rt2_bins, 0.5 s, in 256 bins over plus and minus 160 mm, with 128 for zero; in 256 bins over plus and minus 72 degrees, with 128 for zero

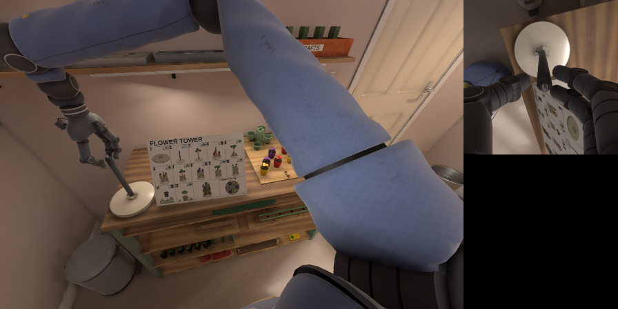R 736 192 259, 0 0 -100, 88 -48 0, 28, tips 0 -26 176, 15 25 178, -15 25 178. Base. Head -25 39. Camera 135 -38 648, 70 -33 -63, -42 -91 0

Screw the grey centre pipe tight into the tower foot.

0 130 127 127 128 128 128 229 128 133 128 128 122 128 128 123 128 128 128 128 128 128
